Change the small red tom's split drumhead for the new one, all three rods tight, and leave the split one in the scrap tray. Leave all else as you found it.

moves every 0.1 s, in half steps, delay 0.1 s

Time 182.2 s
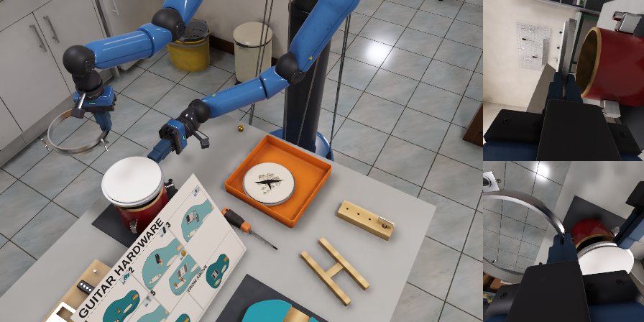C552 R398717453500600500600500502003e442677518 L430736435447499415500600500008e533713510

L502510503
hold
hold
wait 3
L502496499
hold
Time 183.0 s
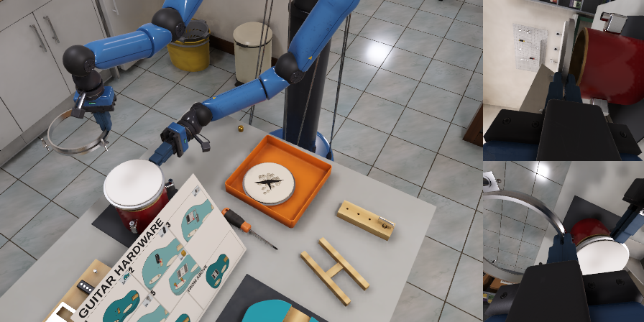C552 R398717453500600500600500502003e442677518 L430737435446500416500600500008e534713510

hold
hold
L499502498508502493500
L497504495516502488500
L498508497513500490500
L499512498507500496500
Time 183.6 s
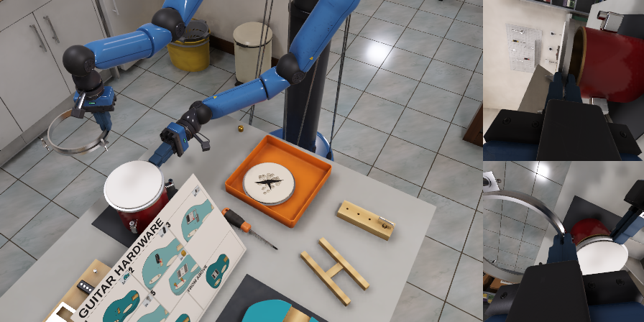C552 R398717453500600500600500502003e442677518 L429738435446509416505600508008e534714510

L501516502500500500500
L501514502497500502500
L502512503495500503500
L503510501493500504500
L503512501494500506500
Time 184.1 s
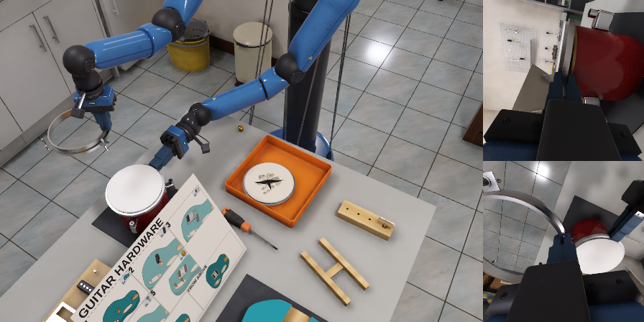C552 R398717453500600500600500502003e442677518 L429742435446508416504600506008e533713509

L503514501494500506500
L503518501497500502500
L503522501500500500500
hold
hold
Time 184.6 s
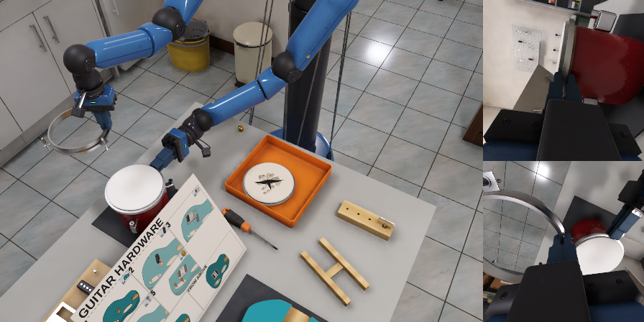C552 R399716454500600500600500502003e442677518 L429742435445499416499600499008e530711508

hold
L503504501
L503488501
L502470499
L500460500
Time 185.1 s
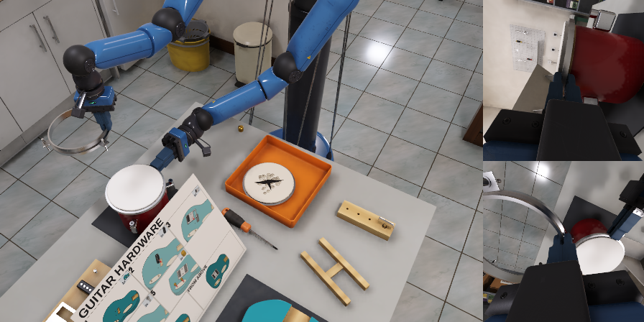C552 R398717453500600500600500502003e442677518 L429740435445502416501600502008e533713509

L502474503498500501500
L502488503
hold
hold
hold
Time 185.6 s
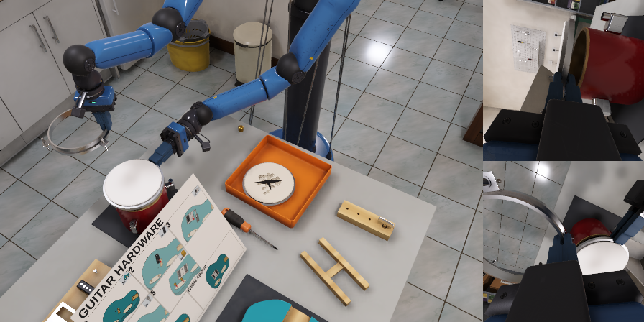C552 R398717453500600500600500502003e442677518 L430737435445502416501600501008e534714510

hold
hold
L500500500507498496500
L500504500516498491500
L498510501512500493500
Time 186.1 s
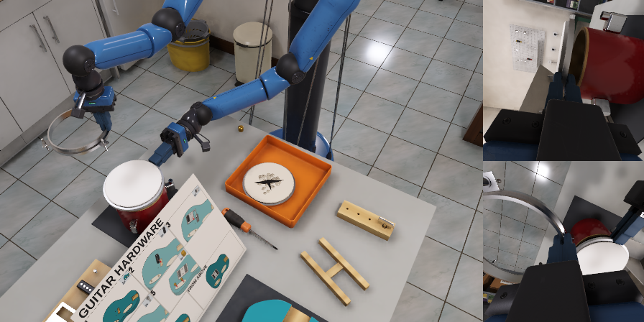C552 R398717453500600500600500502003e442677518 L429737435446506416503600505008e534714510

L501516502505500497500
L503516501
L502514503497500502500
L501512502493500504500
L501512502493500504500
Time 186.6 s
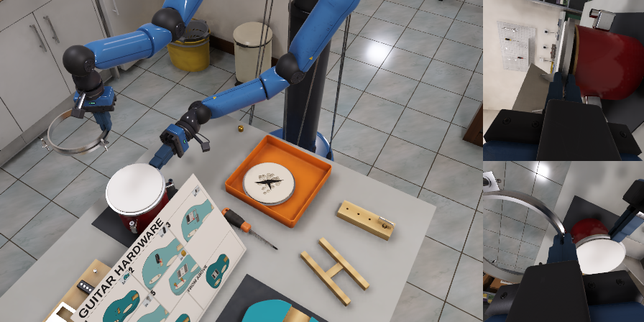C552 R398717453500600500600500502003e442677518 L429742435446508416504600507008e533713510

L503512501495500503500
L503512501494500506500
L502514499
L501512497497500502500
L502506499
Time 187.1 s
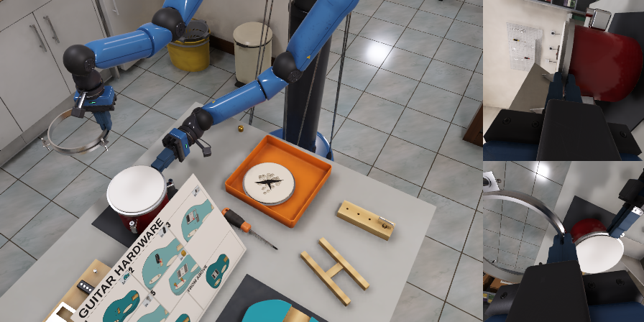C552 R398717454500600500600500502003e442677518 L430744435446503416501600503008e531711509

hold
hold
L502498499500498500512
hold
hold
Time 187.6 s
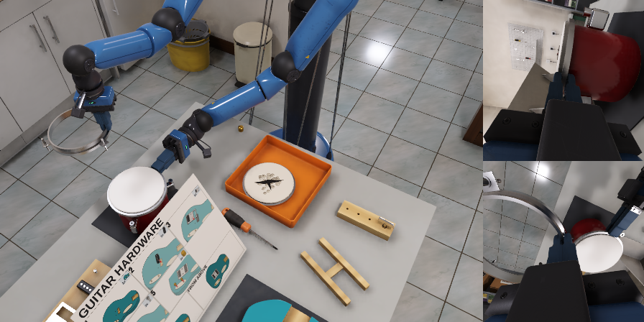C552 R398717453500600500600500502003e442677518 L430745435446502416501600502016e530711509

hold
L500500500
hold
R504498500501498502500
R517504490501482502500
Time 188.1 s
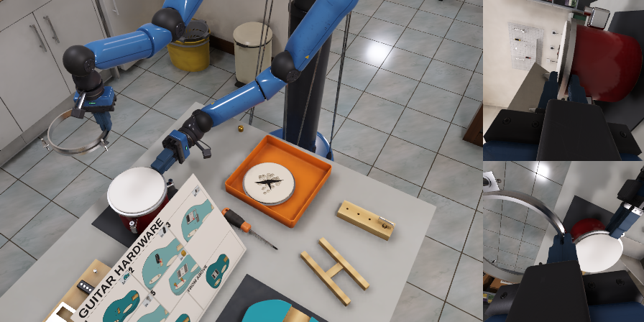C552 R399717453500600500600500503003e442677517 L430745435446502416500600502020e530711509

R533512477498464501500
R552520466498448501500
R565522461501436502500 L503498501
R570520461501432502500 L508498509
R571518462498430501500 L515500522
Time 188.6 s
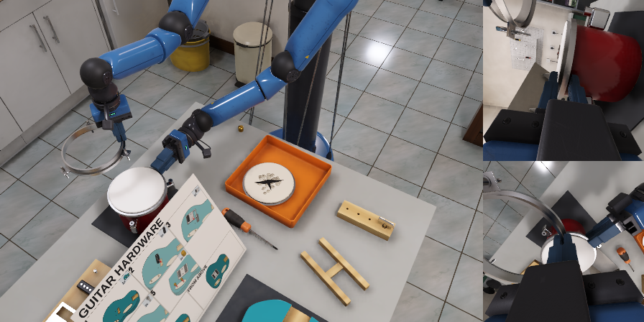C552 R414723443500600500582500557003e450678514 L431745436446502416500600502020e531712509

R573518466498430501500 L522500536
R570520470498434501500 L530498541500500500514
R553526477500450500500 L548496524503492505500
R533532486500470500500 L567492497506482510500
R515536494498486501500 L588492460511472515500
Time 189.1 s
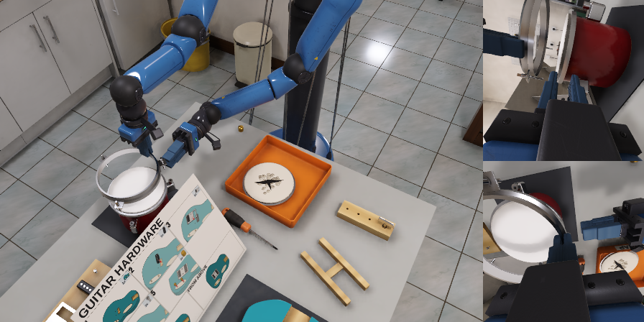C552 R428729437500600501549500587003e458679510 L441745442452503413497600505035e543718515

R502536499 L600494430515464519500
R498522501 L605496418519460521500
L607498417519458521500
R500498500 L612502418517458522500
L614504422518458524500
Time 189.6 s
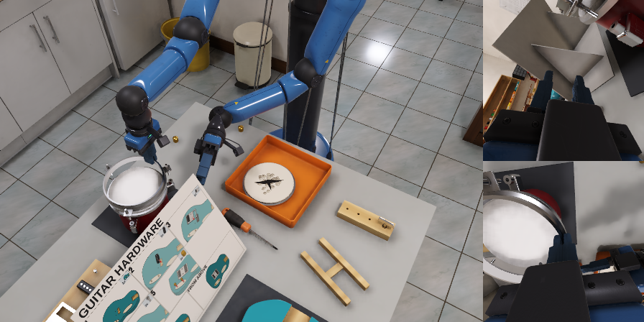C552 R429735437500600500547500588003e458680511 L470744420484512402474595516034e550721512

L614508426518458524500
L616510430518456524500
L618514436519456526500
L620516439519456526500
L622518447518454529500
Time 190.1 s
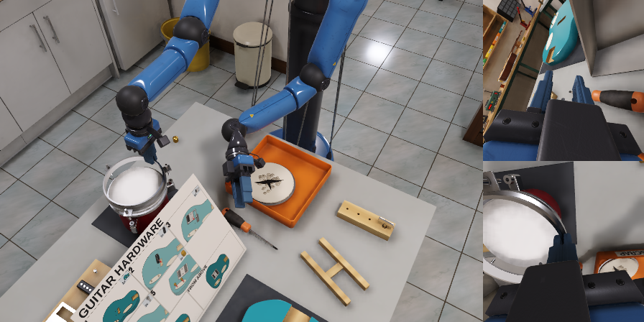C552 R429735437500600500547500588003e458680511 L506749400522532408442580515034e554721506

L622520452518452529500
L623524458518452529500
L626524463518450531500
L625524469517450534500
L623526474517448534500
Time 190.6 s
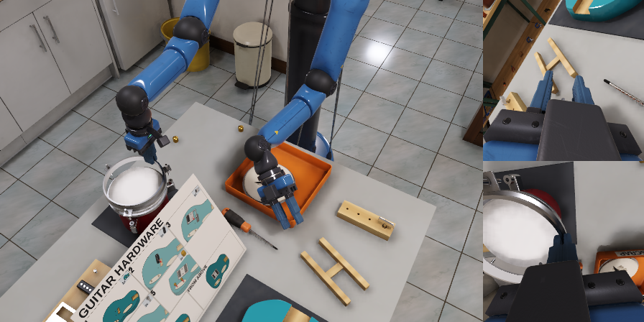C552 R429735437500600500547500588003e458680511 L536755390544555429420560496034e557719497

L624526480518448536500
L624524483517446539500
L624522487517444539500
L623518490515442540500
L621512494515442542500
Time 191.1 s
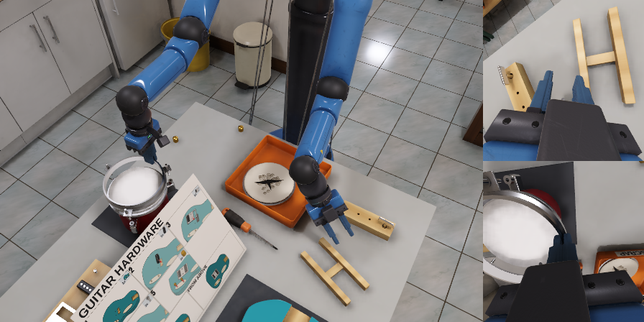C552 R429735437500600500547500588003e458680511 L574762385546583469416529455034e565715483

L622508496513442543500
L620500497511440544500
L618492498511440544500
L616484499508444543500
L611478502507446542500
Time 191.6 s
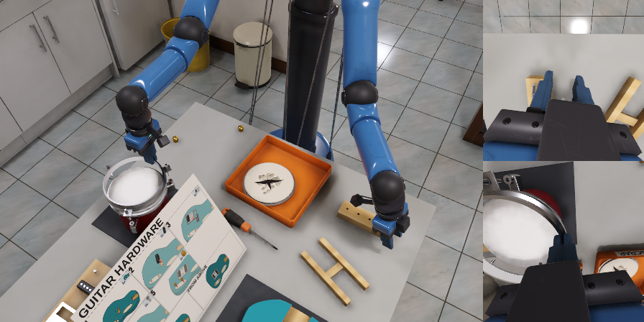C552 R429735437500600500547500588003e458680511 L603761384519598495441507419034e584705467

L594474504505456534500
L571476504503466526500
L538486502501482513500
L512492500500494504500
L498498501500500500500
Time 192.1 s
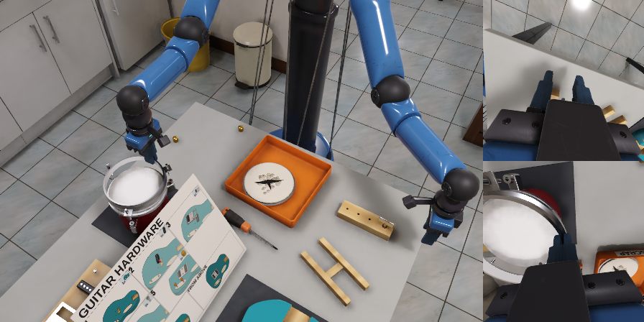C552 R429735437499600500547500588003e458680511 L619757385499600500464500407034e596697461

hold
hold
hold
R502510499496500500500
R502524499
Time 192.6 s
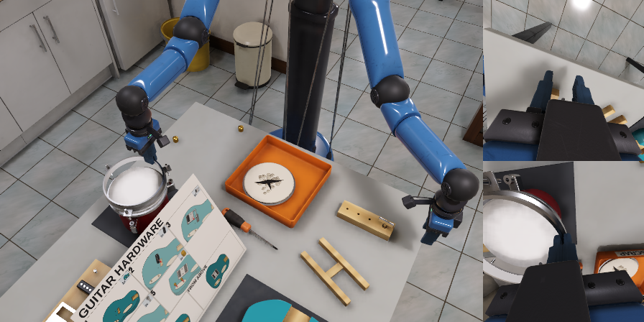C552 R429736437500600499547501588003e458681511 L619757385500600500463500407034e596697462

R500524500
R500514500
R500506500
hold
hold
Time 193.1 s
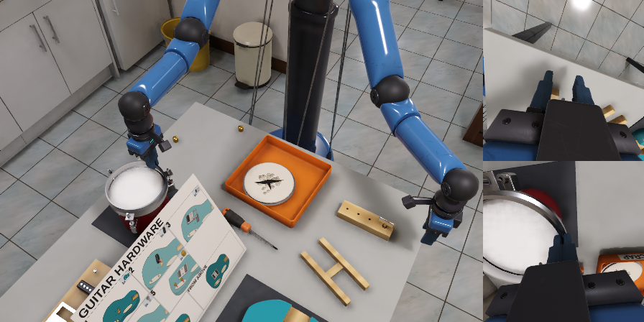C552 R429740437500600499547501588003e459682512 L619757385500600500463500407034e596698462

hold
hold
R500500500498502501500
R499502498
R500504500
R500504500
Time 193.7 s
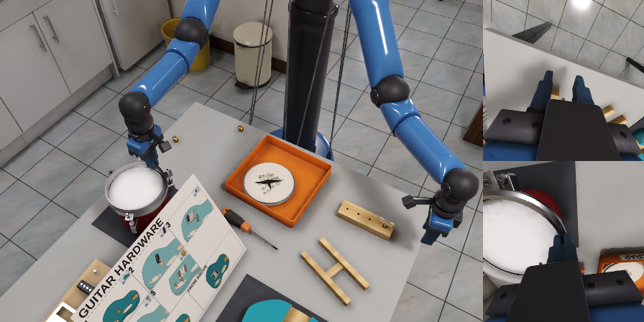C552 R429741437500600499548501588003e459682512 L619757385500600500463500407034e596698462

R500504500
R500502500
R499504498
R500506500
R499502503
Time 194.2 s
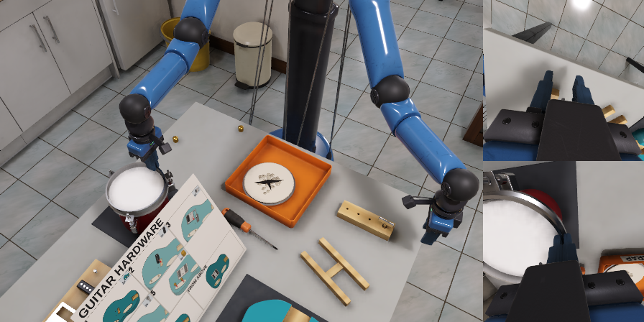C552 R429743436499600498548502588003e459681512 L619757385500600500463500407034e596698462

hold
R499498503
R501498502
R500498500
R499498498
hold
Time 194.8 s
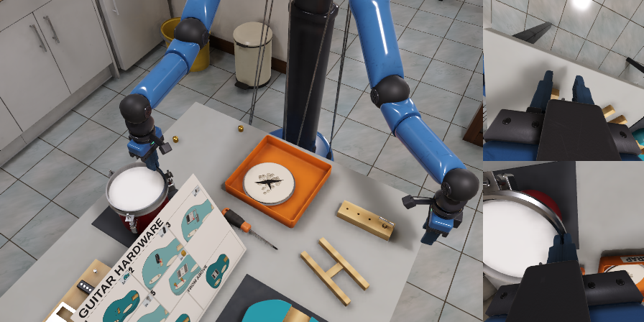C552 R429743437499600498548502588003e459682512 L619757385500600500463500407034e596698462

hold
hold
R500498500500500500515 L511486515
L517470522
L505456504
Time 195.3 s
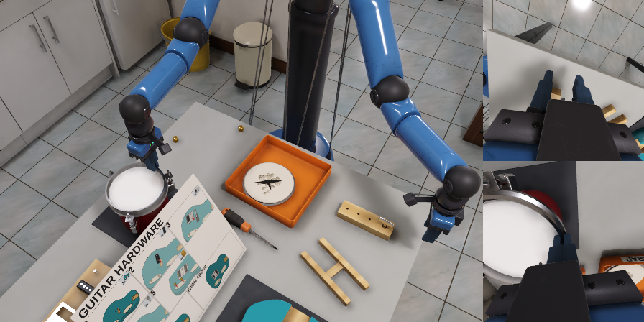C552 R428743436500600499548501588003e458681511 L621754387500600500463500407034e597699464

R501500502 L488450484
L488464484
R500502500 L494488494
hold
R501494502
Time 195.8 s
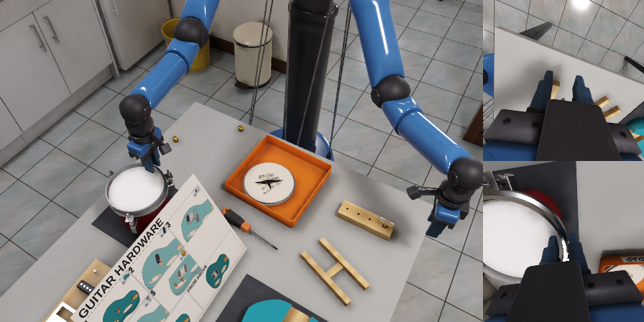C552 R429743437499600499548501588018e459681512 L619747385500600500463500407034e596697461

R501470502 L501500502
R501442502
R500422500
R500420500
R500448500
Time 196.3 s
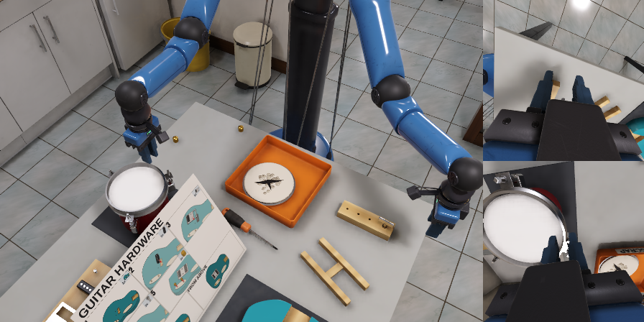C552 R429727437499600498548502588018e458680511 L619747385500600500463500407034e596697461

R501482502
hold
hold
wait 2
B496499496
B484497485
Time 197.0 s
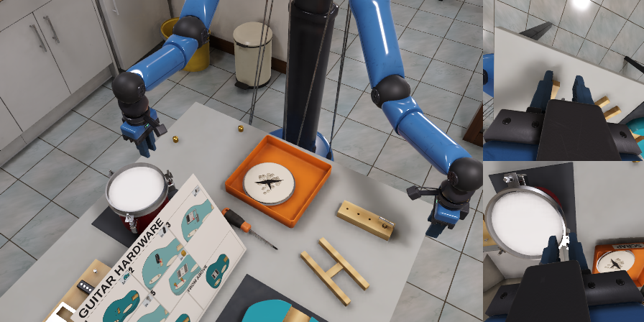C552 R429725437499600499548502588018e458680512 L619747385500600500463500407034e596697461

B469495472
B457494461
B451493455
B451493455
B460494463
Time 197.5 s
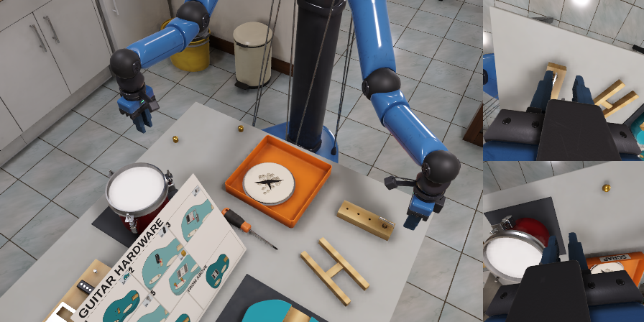C552 R421725477499600498560502580018e461680545 L601746397500600500450500413034e590697475

B474496476
hold
hold
hold
hold
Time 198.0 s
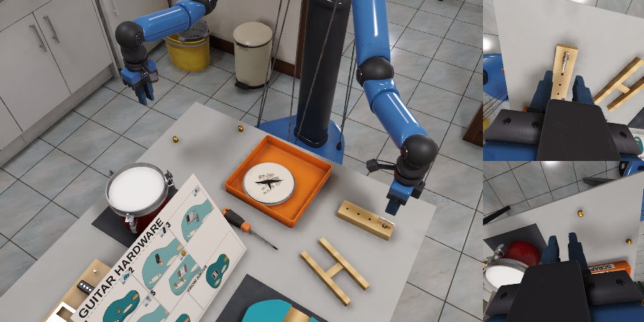C552 R420725487499600499564502577018e462680554 L597747400500600500446500416034e589697479

hold
hold
hold
hold
hold
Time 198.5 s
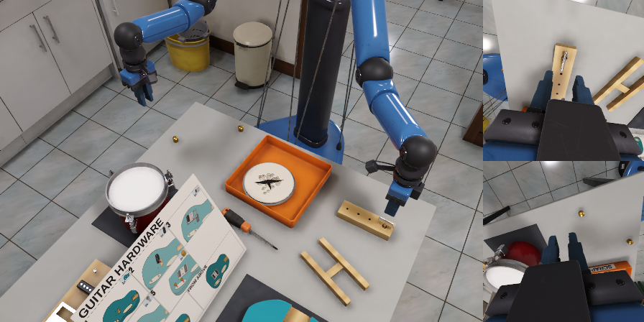C552 R420725488499600498564502577018e462680554 L597746401500600500446500416034e589697479

hold
L500538500
L503570501
L501552502
L500516500
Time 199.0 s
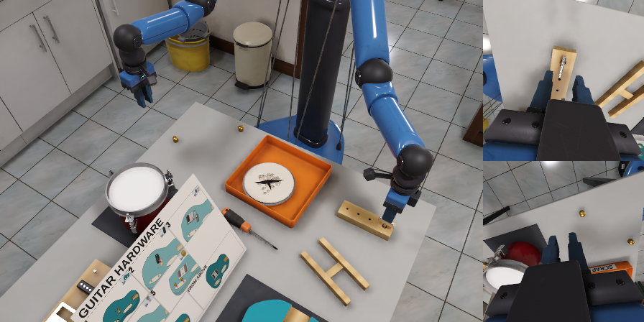C552 R419725487499600499564502577018e462680554 L597757400500600500446500416034e589697479

hold
hold
hold
hold
hold
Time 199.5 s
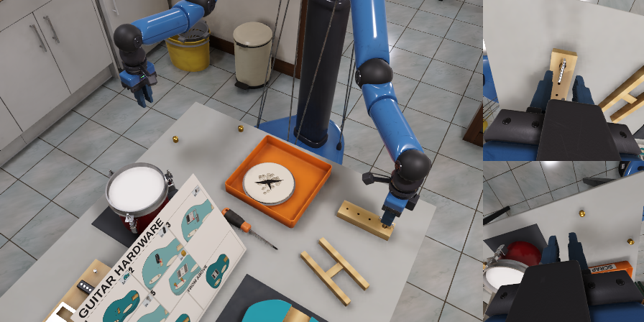C552 R419725487499600499564502577018e462680554 L596757400500600500446500416034e589697479

L501500502
hold
hold
hold
L500530500
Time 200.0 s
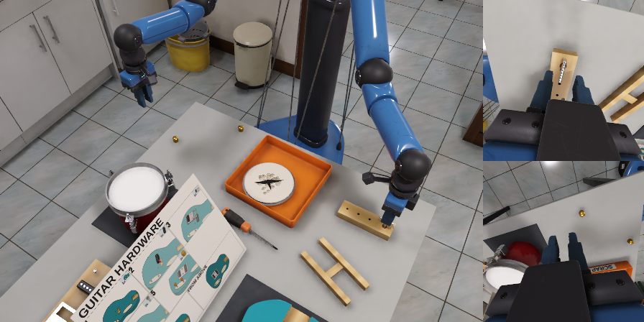C552 R419725487499600499564502577018e462680554 L597757400500600500446500416034e589697480

L501558502
L501558502
L503540501500500500466
L501520502
hold
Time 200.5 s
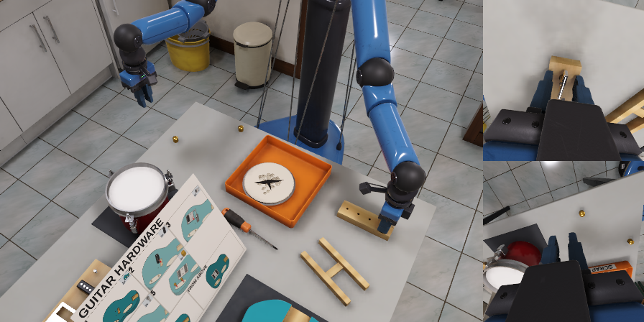C552 R420725487499600499564502577018e462680554 L597770400500600500446500416034e589696478

hold
L500498500
hold
hold
hold
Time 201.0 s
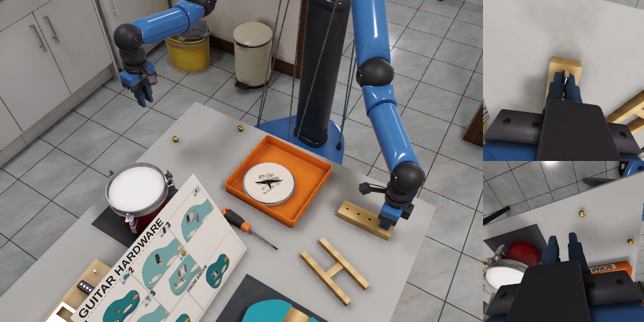C552 R419725487499600499564502577018e462680554 L597769400500600500446500416008e589696478

L500496500
L500480500
L500464500
L501456502
L501458502
L501472502
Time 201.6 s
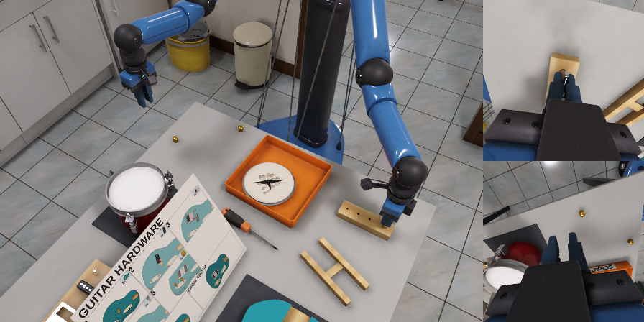C552 R419725487499600499564502577018e462680554 L597762400500600500446500416008e589697480

L500490500
hold
hold
hold
hold
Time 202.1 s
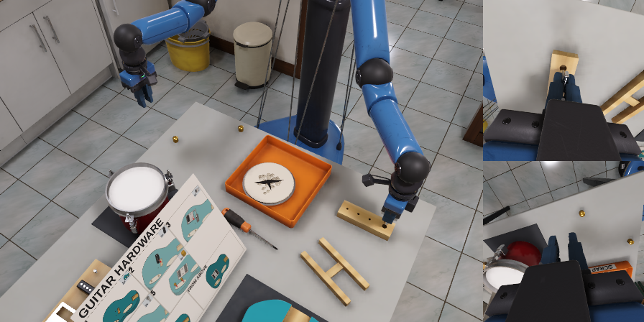C552 R419725487499600499564502577018e462680554 L597760400500600500446500416008e589697479

R501496502 L501494502
R500484500e500486500 L501484502e500486500
R500468500e500468500 L500470500e500468500
R500454500e500458500 L500456500e500458500
R501448502e500456500 L499446503e500460500
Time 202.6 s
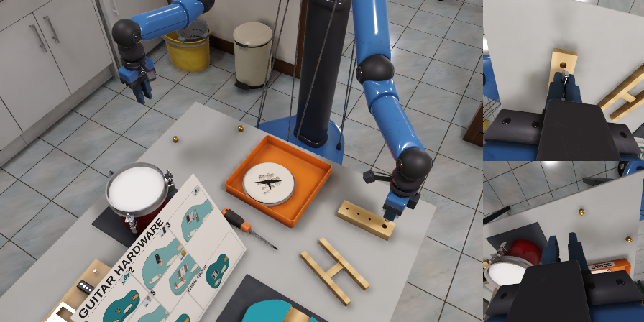C552 R420718487499600499564502577018e462674554 L597752400500600500446500416008e589692479

R501452502e500458500 L499450503e500460500
R501456502e500460500 L500456500e500458500
R500460500e500460500 L500460500e500458500
R499460498e500458500 L500460500e500458500
R500458500e500458500 L500460500e500458500
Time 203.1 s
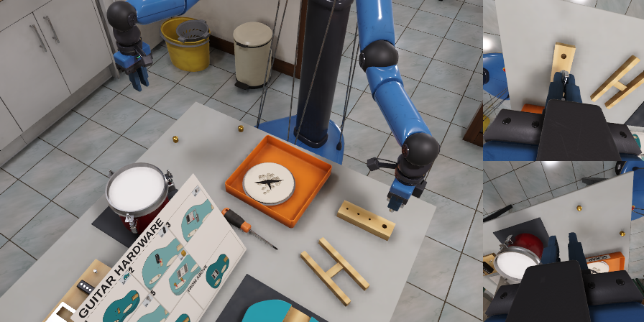C552 R420706487499600499564502577018e462662554 L597740400500600500446500416008e589680480

R501458502e500460500 L500458500e500458500
R499464503e501462502 L501462502e500458500
R498476501e501466502 L501474502e500462500
R500490500
L500498500
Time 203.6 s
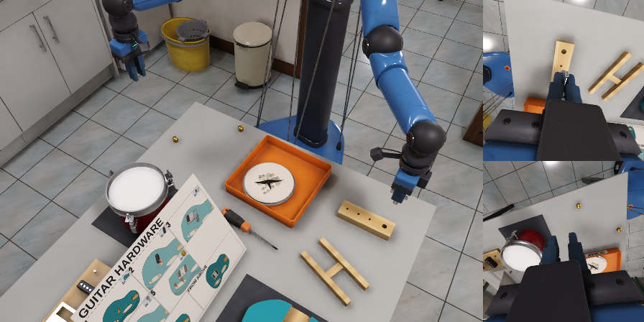C552 R419699487499600499564502577018e462653554 L597733400500600500446500416008e589671479

hold
hold
hold
hold
B500495503
